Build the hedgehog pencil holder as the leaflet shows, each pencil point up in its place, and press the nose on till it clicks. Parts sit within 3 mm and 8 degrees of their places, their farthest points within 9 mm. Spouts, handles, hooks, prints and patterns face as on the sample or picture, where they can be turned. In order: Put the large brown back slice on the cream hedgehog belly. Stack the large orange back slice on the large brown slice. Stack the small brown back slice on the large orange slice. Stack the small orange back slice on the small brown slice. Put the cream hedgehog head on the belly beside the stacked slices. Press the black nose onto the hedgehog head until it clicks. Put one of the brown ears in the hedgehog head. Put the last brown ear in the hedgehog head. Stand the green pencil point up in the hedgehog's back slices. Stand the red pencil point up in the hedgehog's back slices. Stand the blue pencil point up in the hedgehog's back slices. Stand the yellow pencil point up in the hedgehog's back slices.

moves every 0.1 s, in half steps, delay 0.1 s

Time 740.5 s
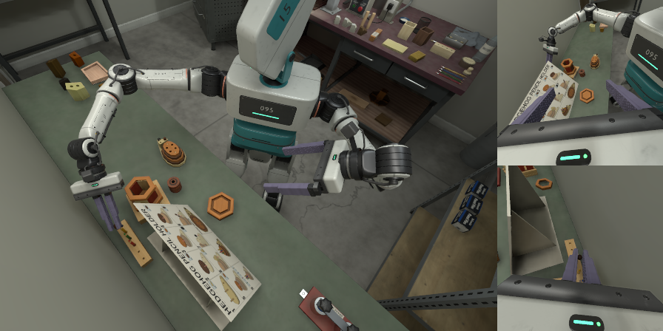C557 R406698310523574437406500466011e399645427 L527634333426561529543509590128e615652342

hold
B500500496
B500500484
B500500467
R496500502 B500500451
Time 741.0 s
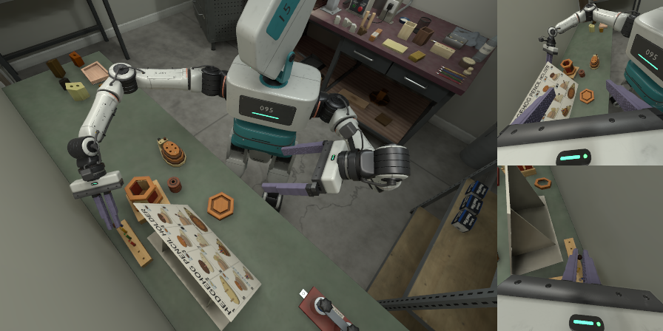C557 R403698312521574436405500468011e399644429 L525634333426560530545509589128e613652340

L496500502 B500500441
R497500503 B500500435
B500500434
B500500438
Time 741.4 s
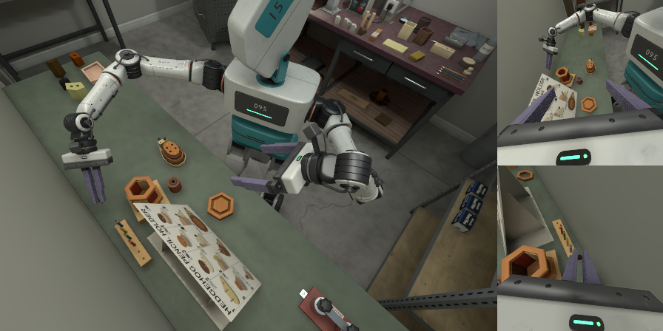C557 R383698337511574434401500484011e399645453 L507634336433561543559509580128e594652329

B500500447
B500500460
R503500497 B500500476
hold
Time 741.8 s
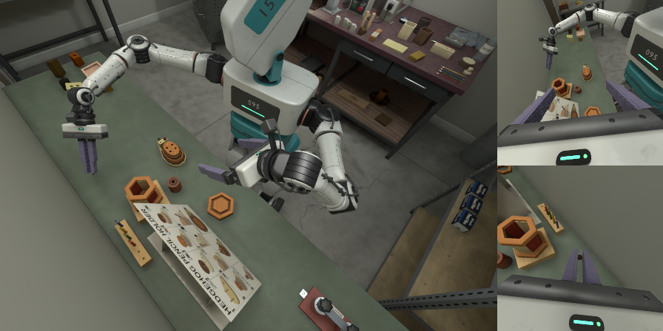C557 R368698363500574433400500501011e402645475 L490634343441561553571509569128e575652321

R503500494 L503500497
hold
hold
hold
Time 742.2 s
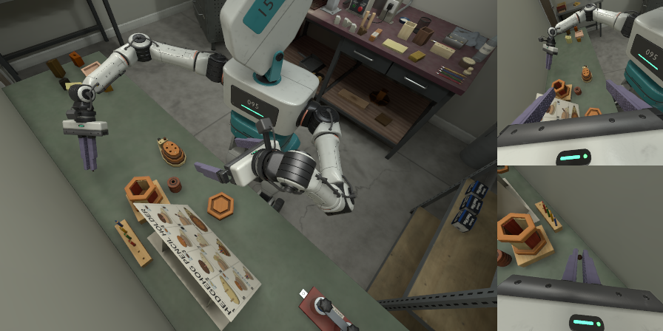C557 R367698365499574433400500502011e403644476 L489634343441561554572509568128e573652320

hold
hold
R513504515503502500500
R529510533508504500500
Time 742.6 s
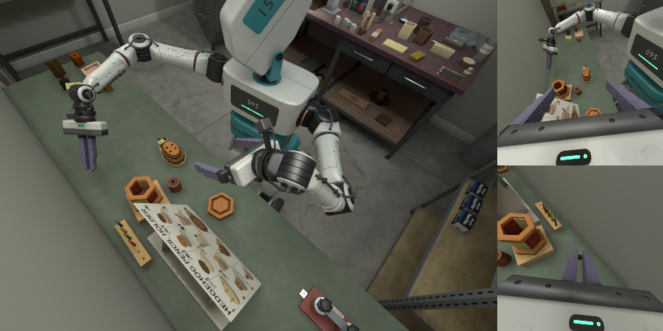C557 R367698365499574433400500502011e403645477 L489634343441561554572509568128e573652320

R547514552511506500500
R560518565516508498500
R564522572518508498500
R566522573518508498500
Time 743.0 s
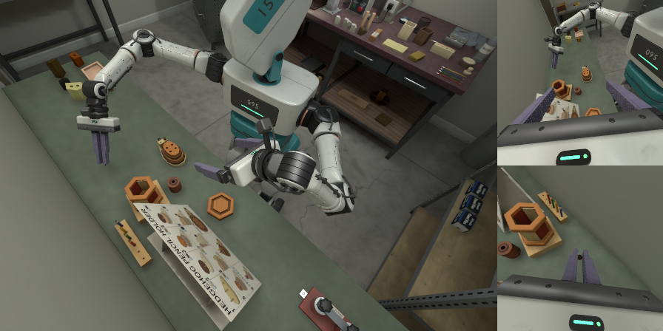C557 R376701375496579439400500507011e405645487 L489634343441561554572509568128e573652320

R566522573518510498500
R567520574520510497500
R567520574518508495500
R567522574518508495500
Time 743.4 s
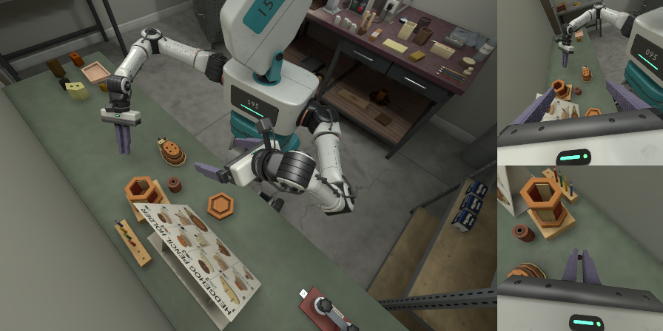C557 R391706391492587450401499514011e409650499 L489634343441561554572509568128e573652320

R566522576518510495500
R566522573518510495500
R561520569518508495500
R554522559515506495500
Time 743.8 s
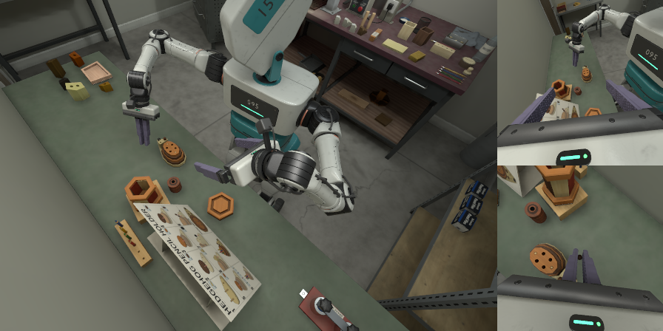C557 R405710407491592462402500522011e413656507 L489634343441561554572509568128e573652320

R535528539511504497500
R515530517e507512504
R504520504
hold
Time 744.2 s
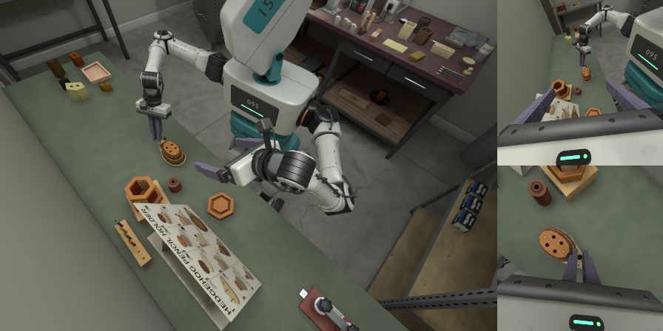C557 R413716416492595470403500525011e416659511 L489634343441561554572509568128e573652320

hold
hold
R500506500
R501510499
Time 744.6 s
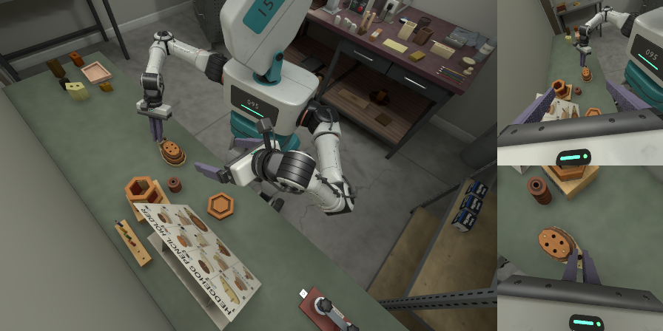C557 R413717416492595470403500525011e416659511 L489634343441561554572509568128e573652320

R501514499
R500516500
R500520500
R500528500
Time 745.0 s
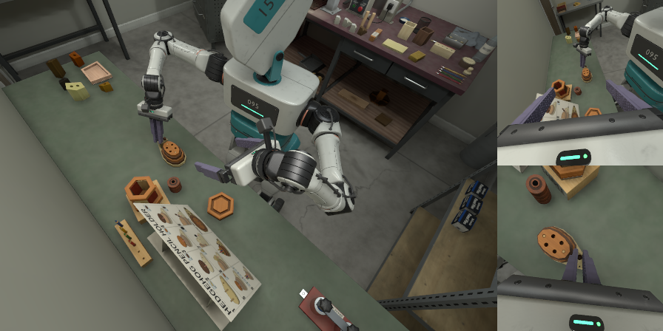C557 R414719416492595469403499525011e416659511 L489634343441561554572510568128e573652320

R499532501
R500534503
R500532503503502497500
hold
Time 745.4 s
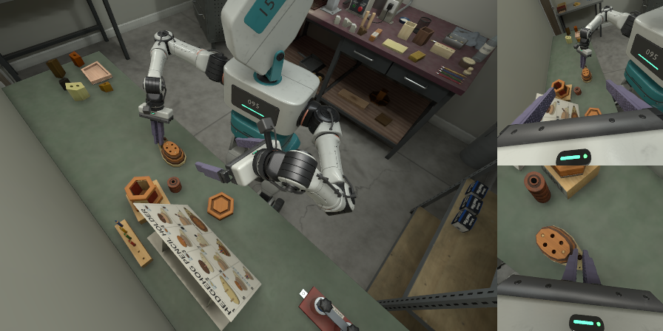C557 R414721415491595469403499525012e416659511 L489634343441560554572510568128e573652320

hold
R499514501
R499502501503500497510
R499500501501500499507
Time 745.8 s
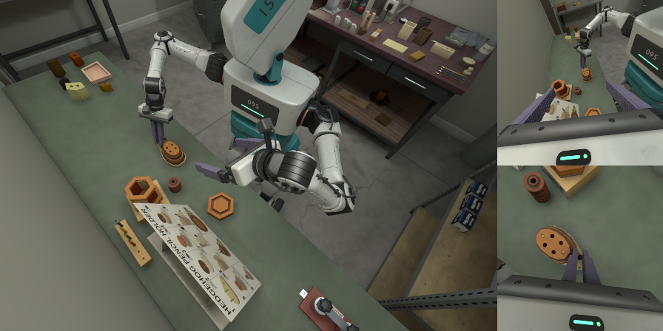C557 R414721415492595469403500525011e416659511 L489634343441561554572509569128e573652320

hold
hold
hold
hold
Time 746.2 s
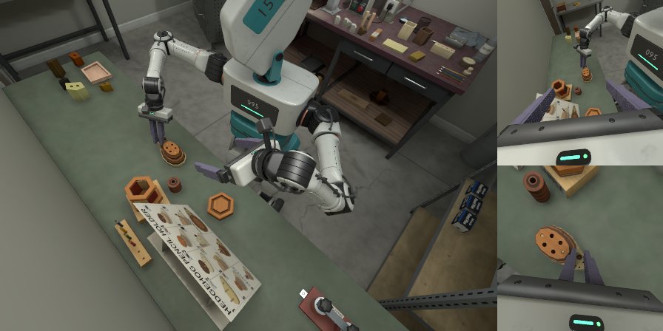C557 R414721416492595470403500525018e416659511 L489634343441561554572509568128e573652320

hold
hold
R500478500
R500452494500498500507
R498434473499494501500
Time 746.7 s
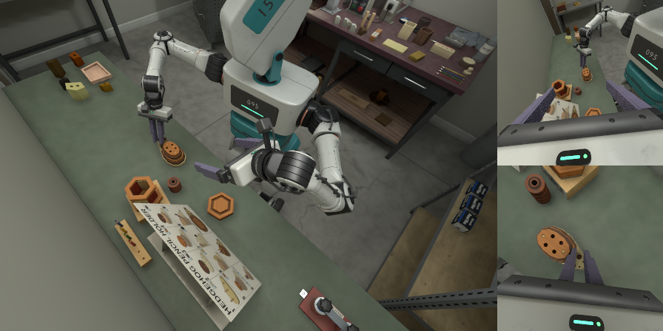C557 R414718415492595469403500525018e416659511 L489634343441561554572509568128e573652320

R497426448497490500500
R497424431494488500500
R496428422493486502500
R495440412493484502500e475436430
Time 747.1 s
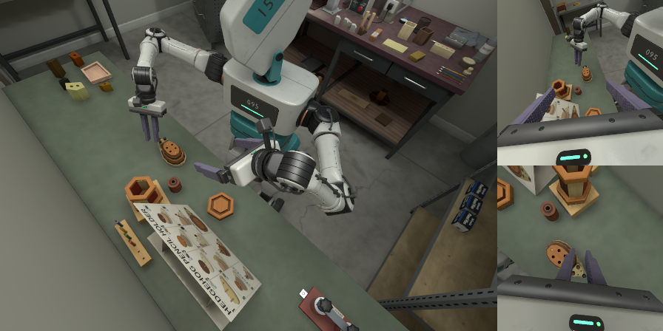C557 R413702404494594466402500517025e410651502 L489634343441561554572509569128e573652320

R493454405493484502500e479440423
R493466400493486502500e485446420
R494478395493484499500
R494484393492484500500
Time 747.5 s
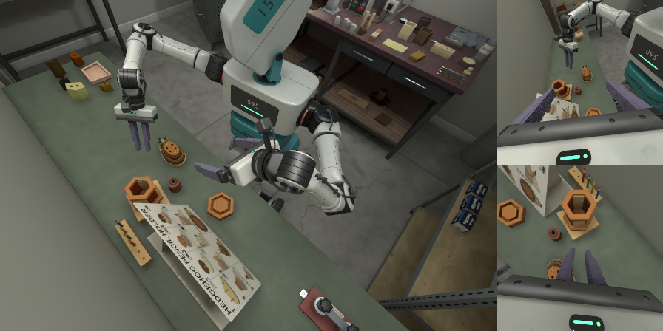C557 R412692383498592462400500506025e406638485 L489634343441561554572509569128e573652320

R494492393492486500500
R494496393492486500500
R493500394492486500500
R493504394492486500500
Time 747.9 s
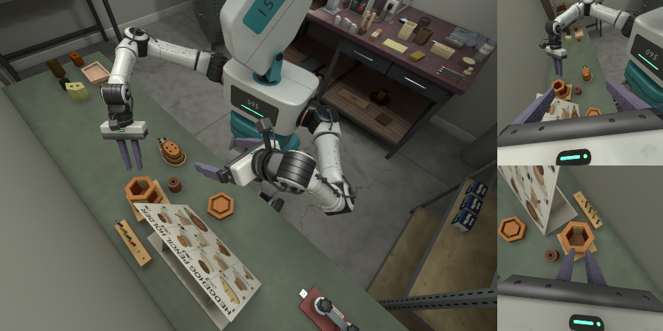C557 R410690359503590457400501494025e404633465 L489634343441561554572509569128e573652320

R493508394492486500500e513502410
R493514394492486500500
R491520396492486500500
R493532400492486500500
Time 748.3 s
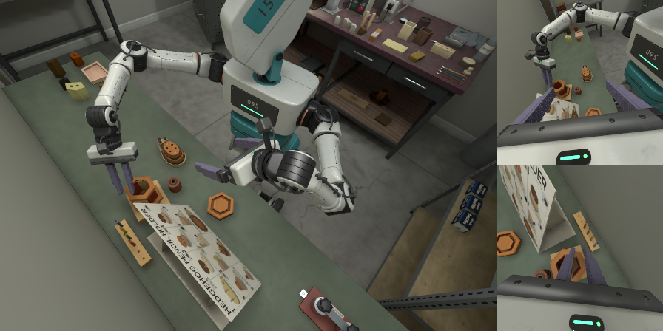C557 R409692336509588454401501483025e407633445 L489634343441561554572509568128e573652320

R492544404492486500500
R493556411493486499500
R494562422494486500500
R494554442494490500500
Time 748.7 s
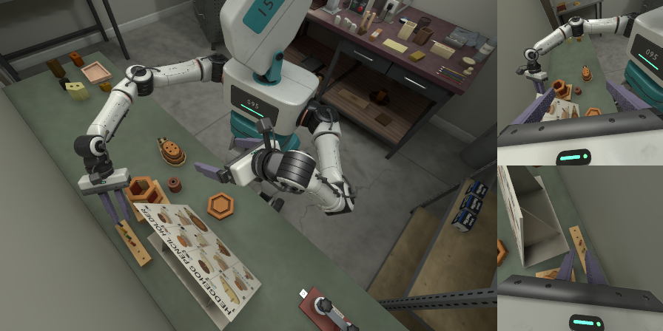C557 R408702316515586451404501472025e414643424 L489634343441561554572509569128e573652320

R495538462496494502500
R494520480
hold
hold
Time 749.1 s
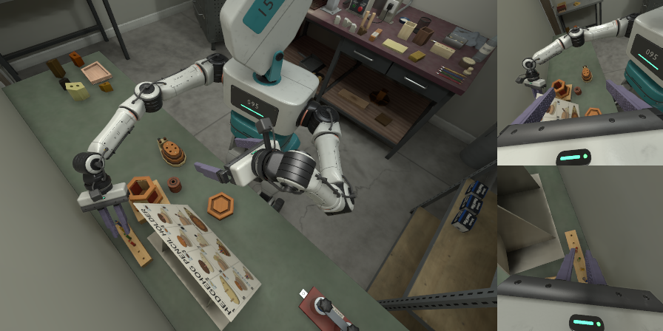C557 R408709308517585450405500468025e423650412 L489634343441561554572509568128e573652320

hold
hold
hold
R499516501
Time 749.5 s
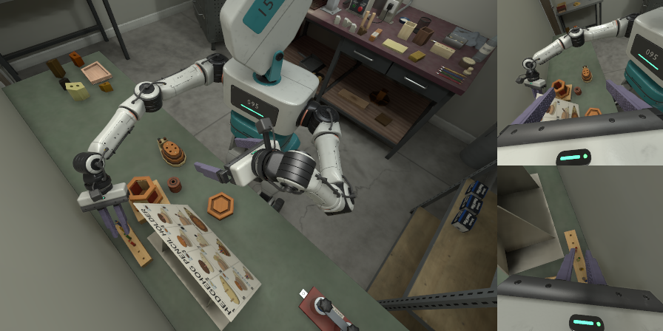C557 R407709308517585450405500468025e422650413 L489634343441561554572509568128e573652320

R496534502
R497544500
R499542499499500499500
R500536500
